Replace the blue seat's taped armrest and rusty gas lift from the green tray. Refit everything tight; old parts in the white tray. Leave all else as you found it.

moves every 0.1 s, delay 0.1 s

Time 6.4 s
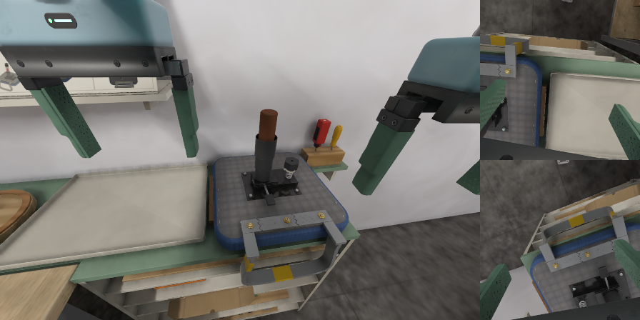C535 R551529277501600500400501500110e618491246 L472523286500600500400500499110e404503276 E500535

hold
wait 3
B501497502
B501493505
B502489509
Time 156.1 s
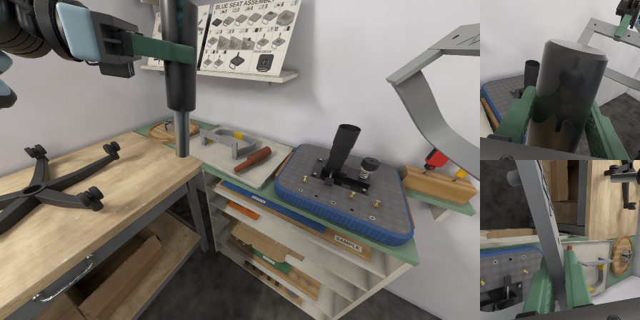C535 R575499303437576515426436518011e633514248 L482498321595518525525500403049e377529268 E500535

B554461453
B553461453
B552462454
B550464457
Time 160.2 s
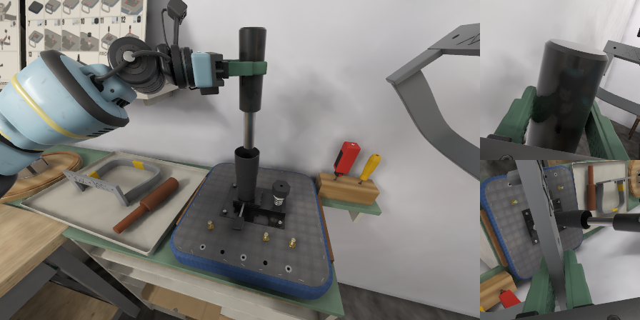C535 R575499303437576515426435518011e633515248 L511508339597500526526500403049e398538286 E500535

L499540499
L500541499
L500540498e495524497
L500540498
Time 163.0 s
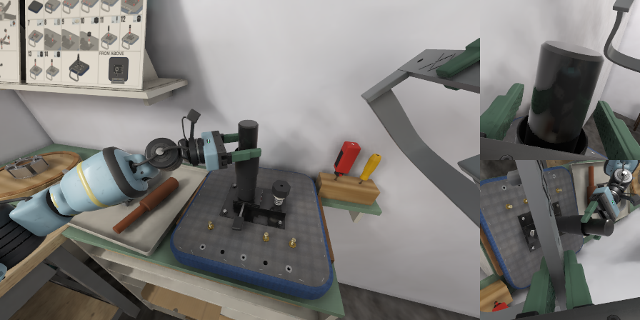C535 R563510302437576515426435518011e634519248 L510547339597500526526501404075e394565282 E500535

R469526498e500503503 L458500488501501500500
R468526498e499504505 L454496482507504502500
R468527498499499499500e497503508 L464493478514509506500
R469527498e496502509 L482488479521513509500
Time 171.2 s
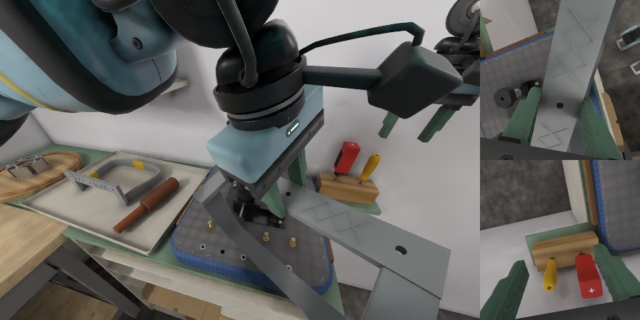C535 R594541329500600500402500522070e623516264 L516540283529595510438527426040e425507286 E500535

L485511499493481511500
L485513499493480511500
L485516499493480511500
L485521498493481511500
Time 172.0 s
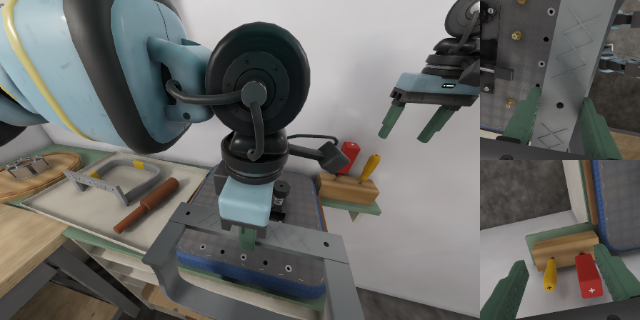C535 R594541329500600500402501522070e623516263 L504562283501600501478501402040e427508287 E500535

L496542501
L496541501
L496541500
L496542501
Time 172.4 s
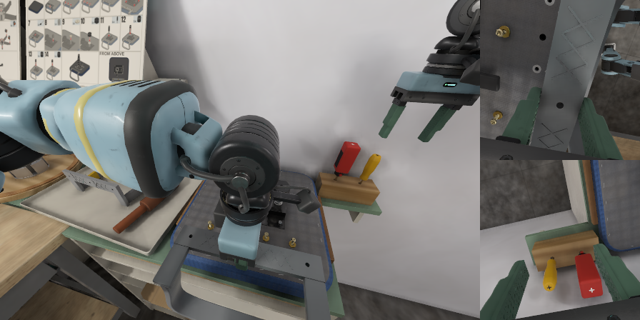C535 R594540329500600500402501522070e623515263 L503580284500600501478501402040e426517291 E500535

L496542501
L496538500
L497523500
L499507500
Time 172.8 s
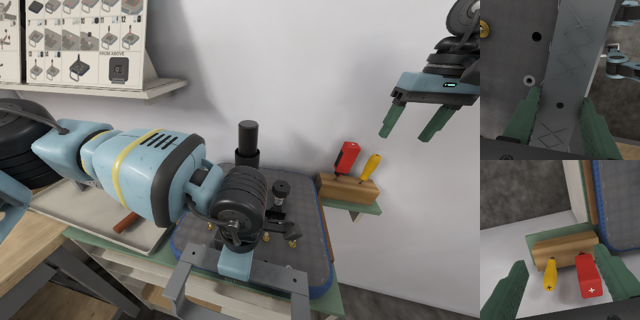C535 R594540329500600500402501522070e623516263 L501596284500600501478501403040e426525294 E500535

hold
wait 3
L499498500
L499497500
hold
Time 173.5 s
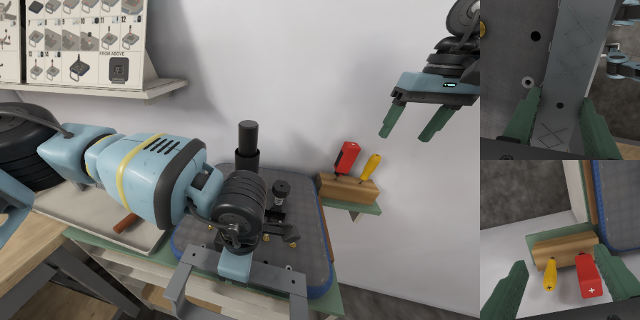C535 R594540329500600500402501522070e623516263 L501596284500600500478501403040e426526294 E500535

hold
hold
L502500508e501499500
L504502517e502502501
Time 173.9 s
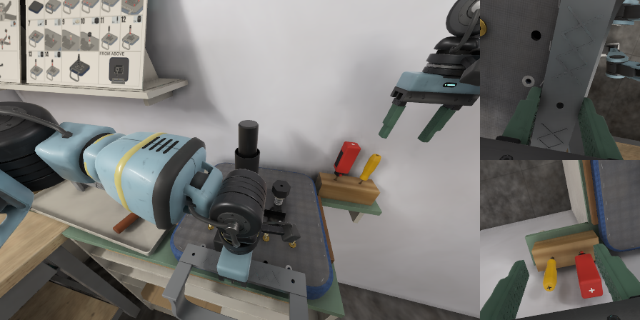C535 R594540329500600500402501522070e623516264 L501596286500600500478500402040e426525294 E500535

L504503521e503503501
L504503519
L503504513
L501508506
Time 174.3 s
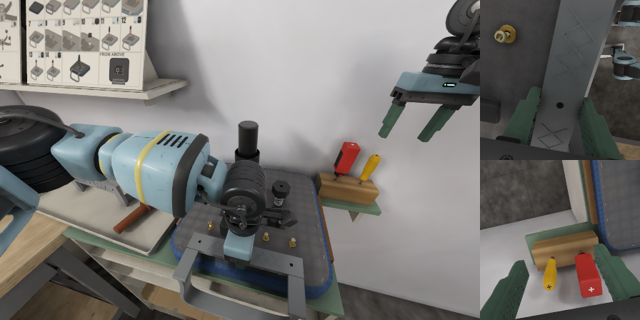C535 R594541329501600500402501522070e623516264 L503599294500600500478500403040e428528294 E500535

L500509502
L500509500
L500509499
L500508499
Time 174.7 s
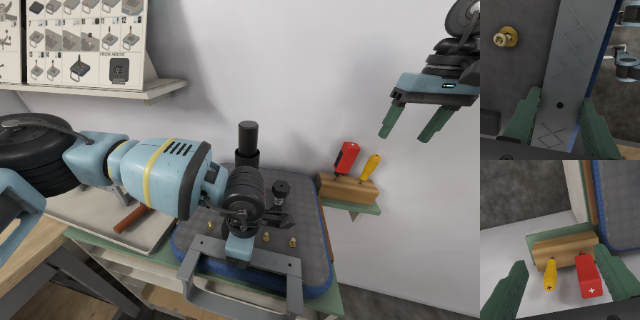C535 R594541329500600500402501522070e623516263 L503603294500600501478501402040e428530295 E500535

L500505499
hold
hold
L500501500498500500520
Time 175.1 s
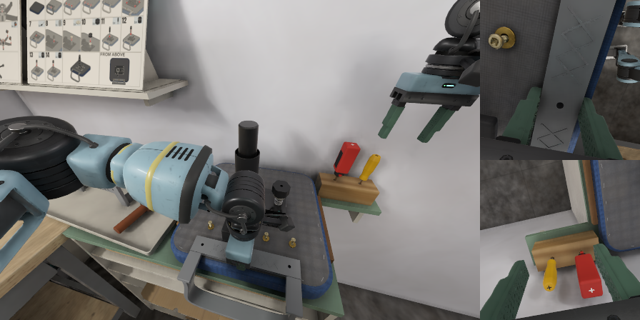C535 R594541329500600500402501522070e623516264 L503604294500600501478501402040e428531295 E500535

hold
hold
hold
L500498500
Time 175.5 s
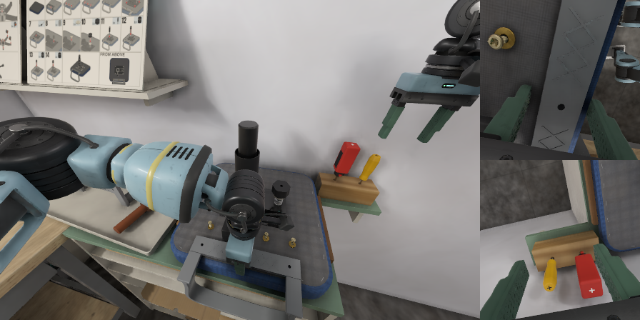C535 R594541329500600500402501522070e623516264 L503604294500600500478500402060e428531295 E500535

L501483501500503500500
L503469503500508500494
L506474505500519500500
L510488507500529500491
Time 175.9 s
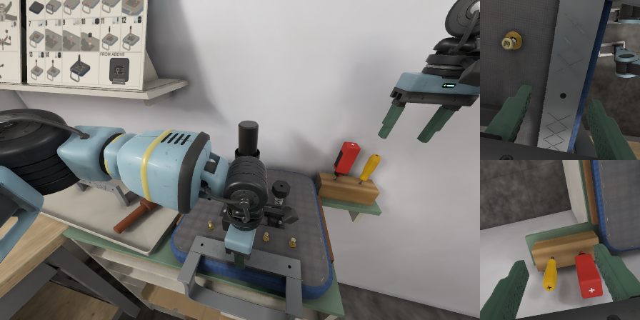C535 R594541329500600500402501522070e623516264 L504595296500600500464500407054e428528295 E500535

L512497509500533500500
L512500509500533500495e512504502
L511500509500533500500e513504502
L511500508500534500496e511503501
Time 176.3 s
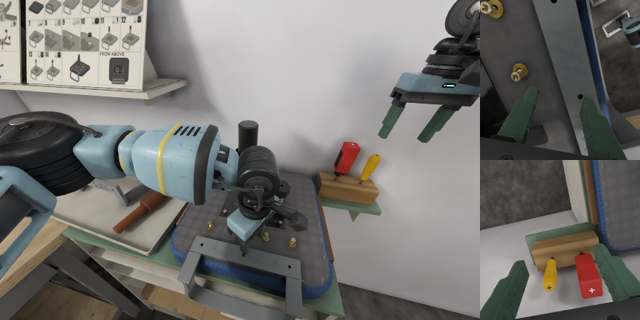C535 R594540328500600500402501522070e623515263 L509594299500600499424499435045e433529295 E500535

L512500508500534499500e510504501
L512499509501533499495e510505501
L511502509500533500500
L512499510500533500496
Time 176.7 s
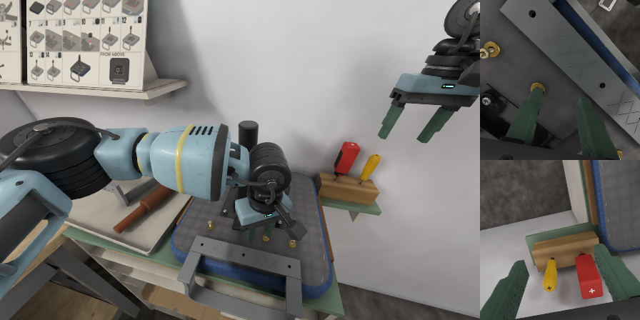C535 R594541329501600500402501522070e623516264 L514594303500600500402500480036e438532296 E500535

L512500508500534500500
L511500508500531499500
L506500505500520500500
hold
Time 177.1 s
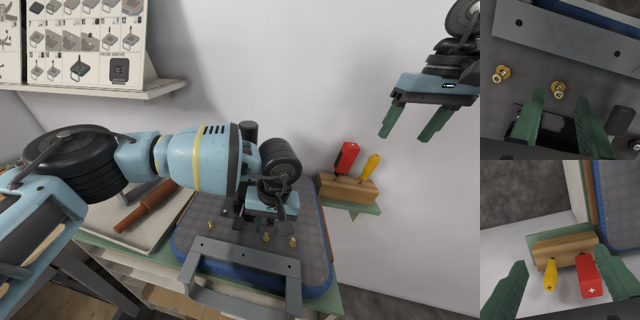C535 R594541329500600500402501522070e623516264 L518594306500600499402500521032e442535296 E500535

hold
hold
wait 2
L500501500
L500502500
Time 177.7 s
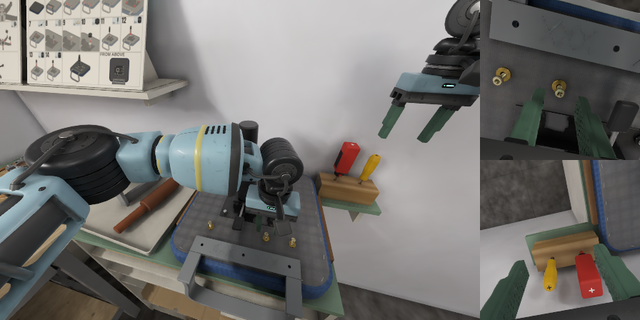C535 R594541329500600500402501522070e623516264 L518594306500600500402500522032e442534296 E500535

hold
hold
hold
L501511500
L501523500500500499500
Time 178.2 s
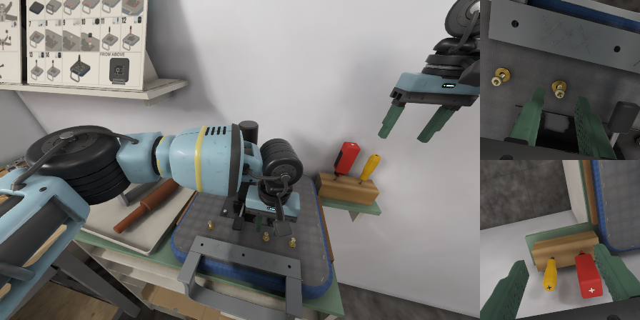C535 R594541329500600500402501522070e623516264 L518595306500600500402500522032e443536296 E500535

L500525500
L500518500
L500510500
hold
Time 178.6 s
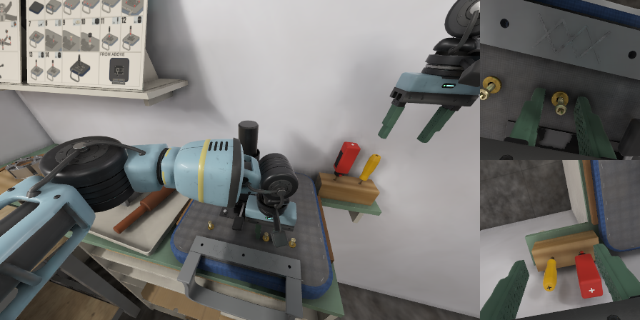C535 R594541329500600500402501522070e623516263 L519604306500600499402500522032e443540297 E500535

L501502500500500500468
hold
hold
hold
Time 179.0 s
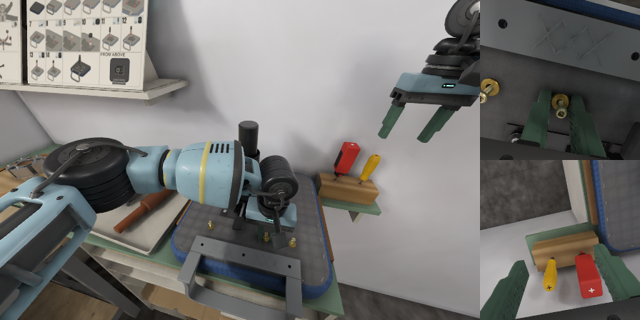C535 R594541329501600500402501522070e623516264 L519604306500600500402500522017e443540297 E500535

hold
hold
L500490500
L499478500
L494473497
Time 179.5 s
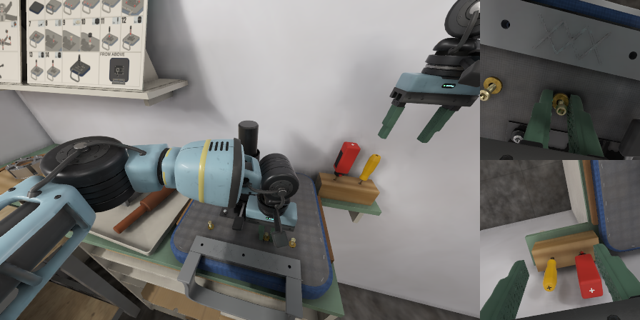C535 R594541329500600500402501522070e623516263 L519600306500600500402500522017e442538297 E500535

L488478491
L480487485e481488499
R500500500 L474495480e474490498
L470499478
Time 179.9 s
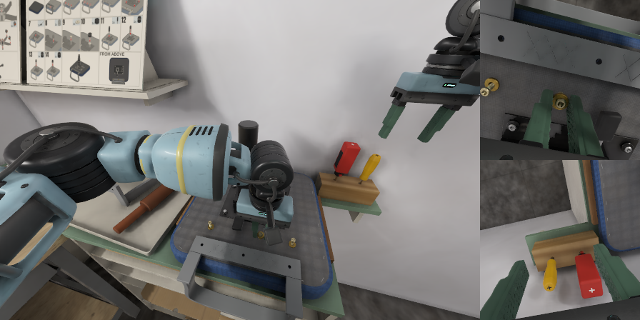C535 R594541329500600499402501522070e623516263 L511593300500600500402500522017e434532296 E500535

L472499479500500500500
L483501486
hold
hold
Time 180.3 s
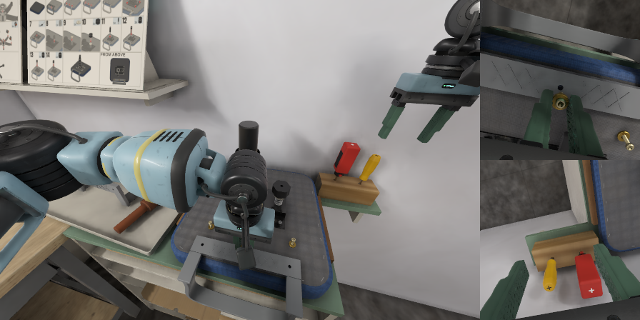C535 R594541329501600500402501522070e624516264 L503594294501600500402501522017e426532295 E500535

hold
hold
hold
L499505500
L499509499
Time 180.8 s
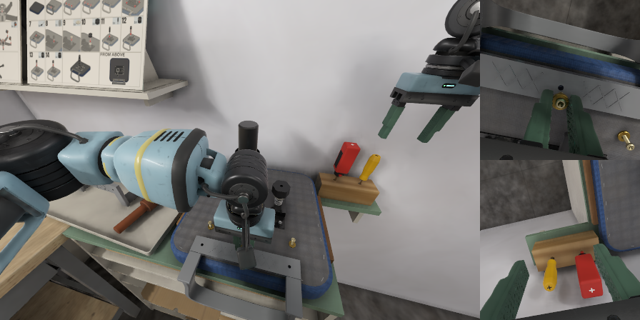C535 R594541329500600500402501522070e623516264 L503594294500600500402500522017e426532295 E500535

L500511499
L500511500
L500512500
L500511500
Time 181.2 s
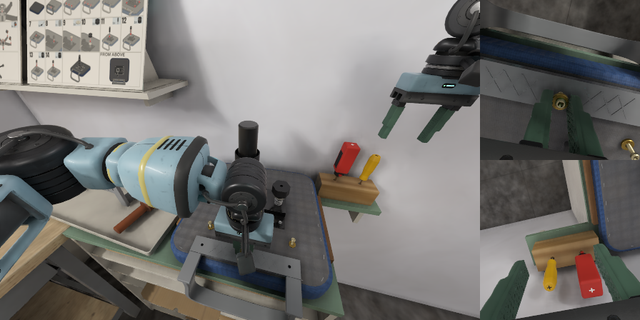C535 R594541329500600500402501522070e623516264 L503599294500600500402500522017e426535296 E500535

hold
L500502500
hold
hold
L500500500500500500515
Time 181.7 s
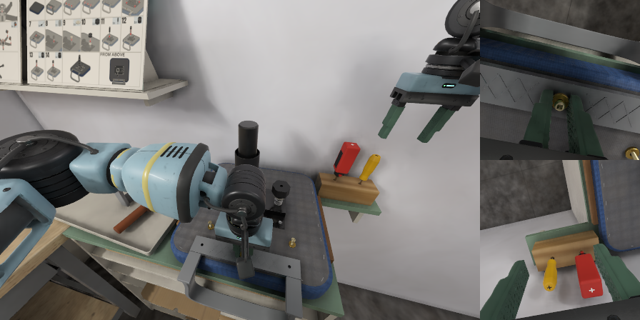C535 R594541329500600500402501522070e623516264 L503601294500600500402500522017e426536296 E500535

hold
hold
hold
L501497500
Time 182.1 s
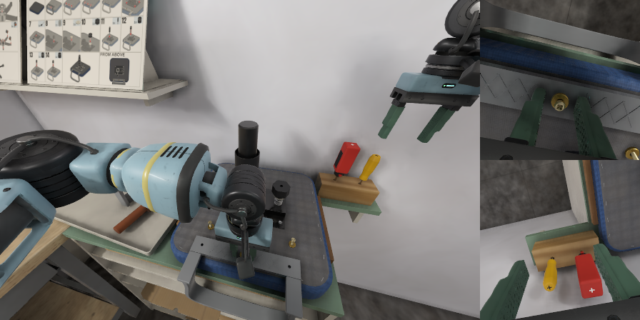C535 R594541329500600500402501522070e623516264 L503601294500600500402500522032e426536296 E500535

L505483502
L512471504
L527479506
L540495509
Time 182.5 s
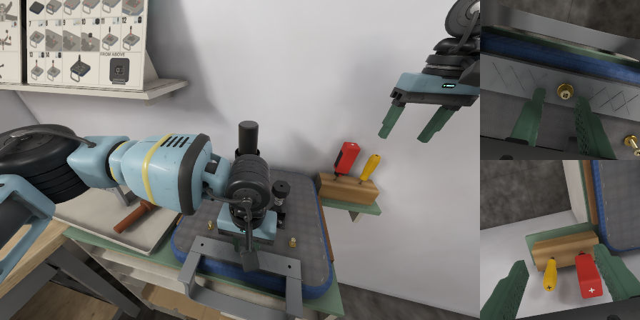C535 R594541329501600500402501522070e624516264 L507593295501600500402501522032e432532296 E500535

L546504511e546503501
L546504512e547503498
L545503511e546504495
L543502510
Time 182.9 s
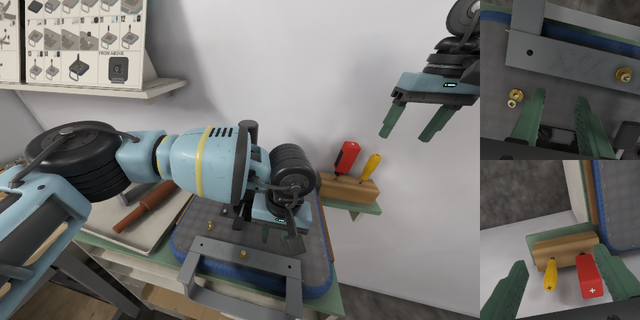C535 R594540329500600500402501522070e623515263 L526593300500600499402500522032e452533295 E500535

L527503507
hold
hold
hold
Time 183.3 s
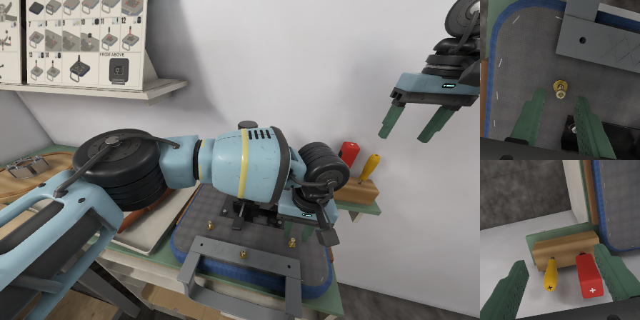C535 R594541329500600500402501522070e623516264 L535594302500600500402500522032e459535294 E500535

L500512500
L500524500
L500525499
L500518500
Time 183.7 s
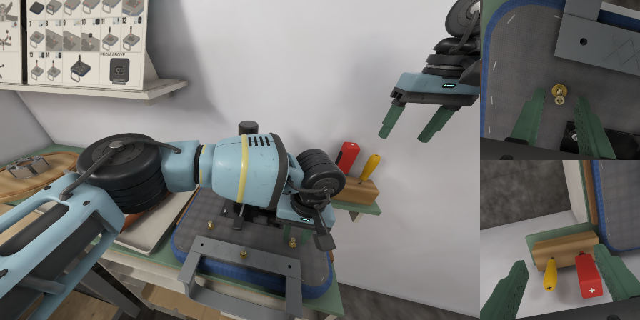C535 R594541329500600500402501522070e623516264 L535601302500600500402500522032e459539294 E500535

L500511500
hold
hold
L500501500500500500468
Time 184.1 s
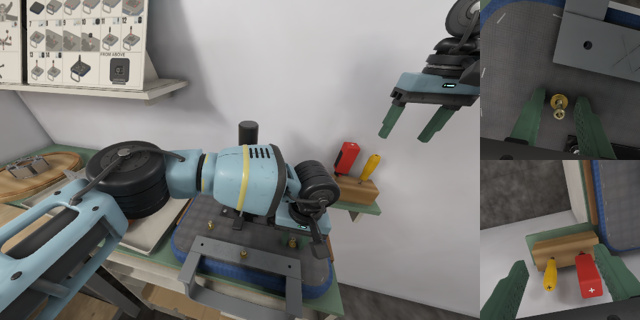C535 R594541329500600500402501522070e624516264 L535604302500600500402500522032e459540294 E500535

hold
hold
hold
hold
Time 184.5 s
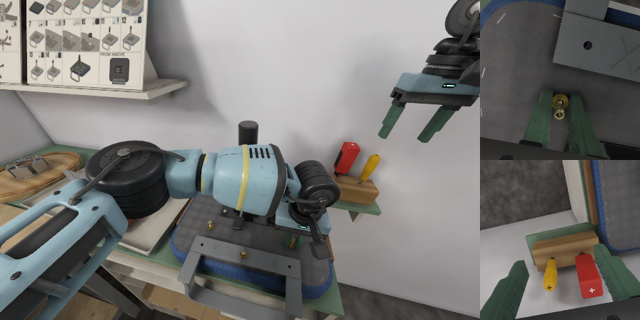C535 R594541329500600500402501522070e623516264 L535604302500600500402500522017e459540294 E500535

hold
L500488500
L500475499
L496473490
L491480478
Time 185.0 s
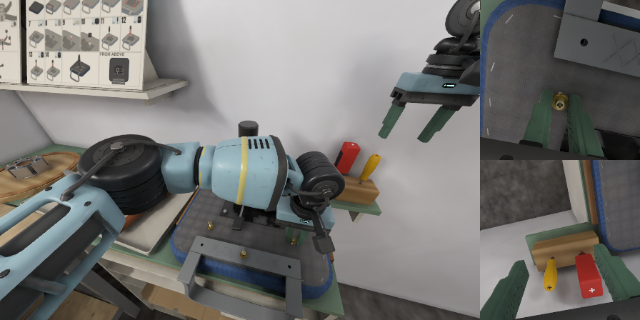C535 R594541329500600500402501522070e623516263 L535596300500600500402500522017e458536294 E500535

L487489469
L486496465
L491499476
hold
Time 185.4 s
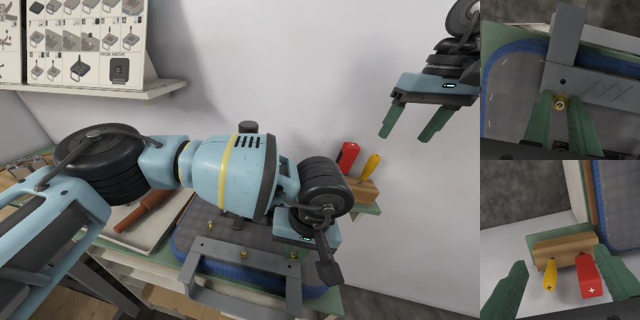C535 R594541329500600500402501522070e624516264 L530594288500600501402500522017e453533295 E500535

hold
hold
hold
hold
L500505499
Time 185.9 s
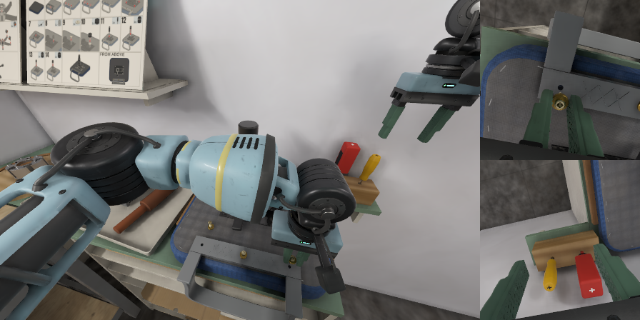C535 R594541329500600500402501522070e623516264 L530594288500600500402500522017e453533295 E500535

L500509498
L500507499
L500502500
L500504500
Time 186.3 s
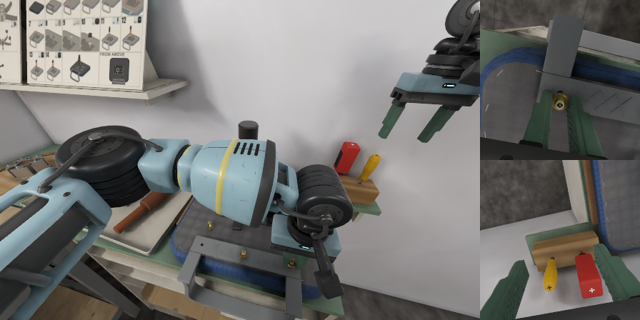C535 R594541329500600500402501522070e623516263 L530596287500600500402500522017e453534295 E500535

L500509500
L500512500
L500511500
L500507500e501500500
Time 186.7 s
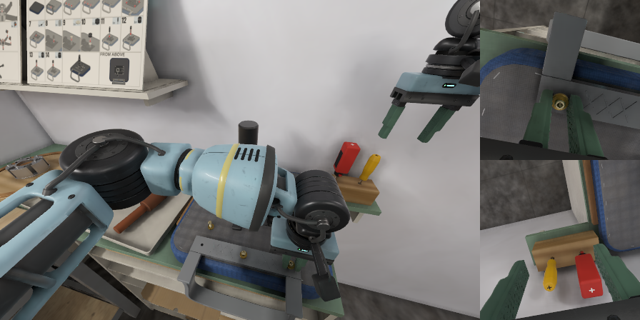C535 R594541329500600500402501522070e623516264 L530600287500600500402500522017e454537295 E500535

L500502500
hold
hold
R499511520 L500500499500500500515
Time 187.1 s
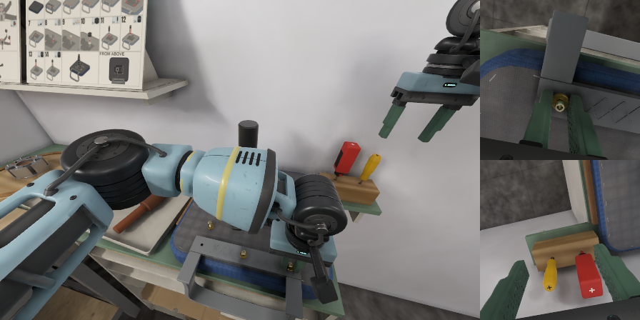C535 R594540329500600500402501522070e623516263 L530601287500600500402500522017e454536295 E500535

R497522541 L499497500
R496528550500500500500 L494484504
R497527549 L487471509
R498525545 L477478512
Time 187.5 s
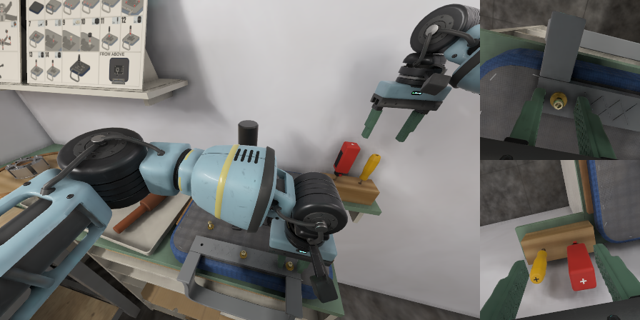C535 R593549345500600499402500522070e612519276 L528596288500600500402500522032e450532295 E500535

R498523542 L468493516
R498517531 L462502521
R498508514 L459503524
L457502523
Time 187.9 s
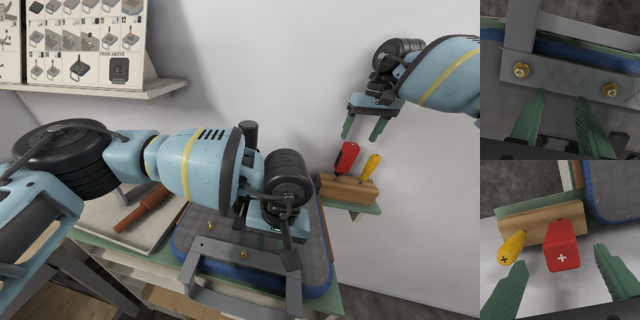C535 R592557360500600499402500522070e599522285 L514593296500600500402500522032e435532296 E500535

L457502523
L456502524e462500494
L456503524e463499492
L456502524
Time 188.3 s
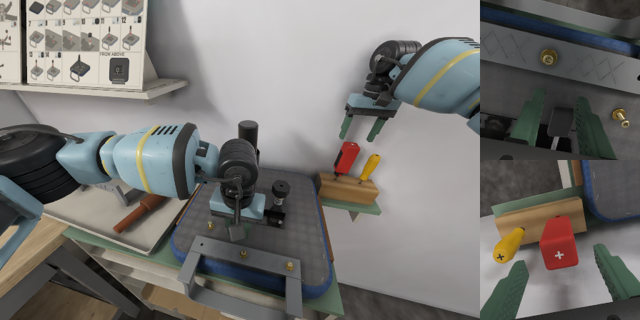C535 R592557360500600500402500522070e599522285 L495593306500600500402500522032e417533293 E500535

L457502524
L468502518500500501500
L485501508
hold
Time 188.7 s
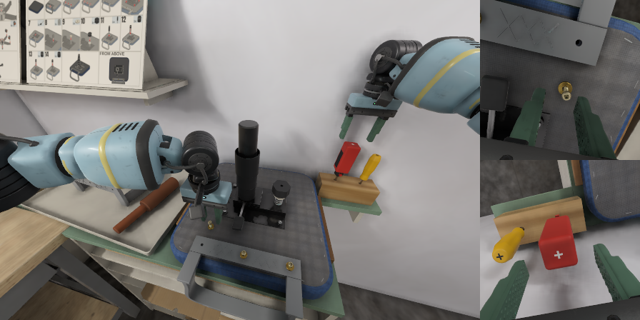C535 R592557360500600500402500522070e599522285 L480594315500600500402500522032e407534290 E500535

hold
hold
R500500500
R500504500 L500503500
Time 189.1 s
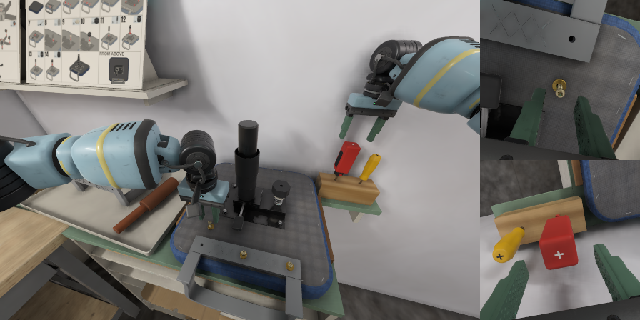C535 R592557360500600500402500522070e599522285 L479594315500600500402500522032e407534290 E500535

R501516501500501500500 L501513499
R503528502500502500500 L501523499
R502535502 L501523500
R501537501e511512497 L501518500
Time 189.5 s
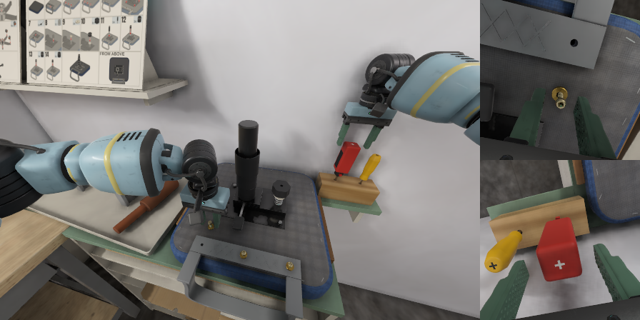C535 R593567360500600500403500524070e603527285 L480602315500600500403500522032e407538291 E500535

R500537500e510513497 L500509500
R500532499
R499520500
hold
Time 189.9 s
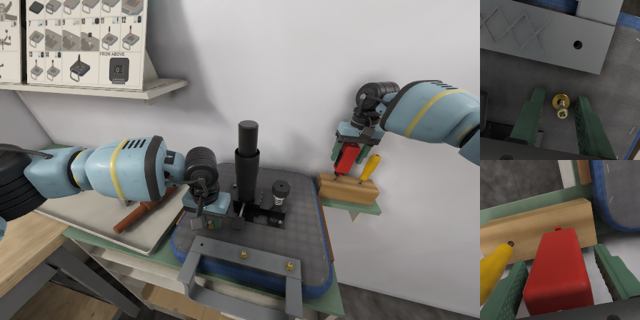C535 R593581360500600500403500524070e606532284 L480604315500600500402500522032e407539291 E500535

R500500500
R500499500500500500460 L499502500500500500468
R500500500500500500460
R500500500500500500460
L500502500
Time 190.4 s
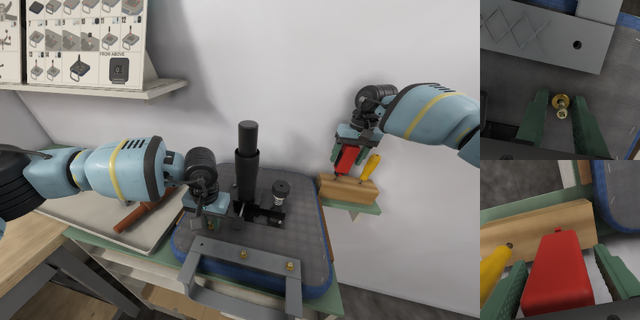C535 R593581360500600500403500524070e606532284 L480604315500600500402500522017e407540291 E500535

hold
hold
R500500501500500500460
R500500501500500500460
